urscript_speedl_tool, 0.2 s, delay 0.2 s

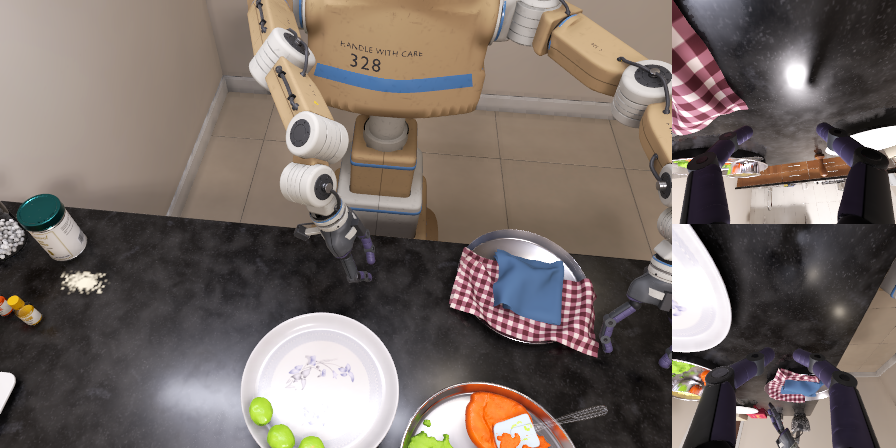R 57 777 467, 43 90 -9, 22 -1 98, 21, tips 0 -19 146, 0 18 147. L 525 820 317, -14 82 -56, 95 -5 -32, 74, tips 0 46 146, 0 -45 146. Camera 867, 0 81 59, 100 0 0

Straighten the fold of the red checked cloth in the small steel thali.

speedl(in_tool([0.000, 0.000, 0.000, 0.00, 0.00, 0.00]), a=5) # right
rq_move(214) # right
set_thumb([0.000, 0.000, 0.000]) # right
set_index([0.000, 0.000, 0.000]) # right
speedl(in_tool([-0.009, -0.025, -0.011, 0.04, 0.07, -0.02]), a=5) # left
rq_move(161) # left
set_thumb([0.000, -0.038, 0.000]) # left
set_index([0.000, 0.037, 0.000]) # left
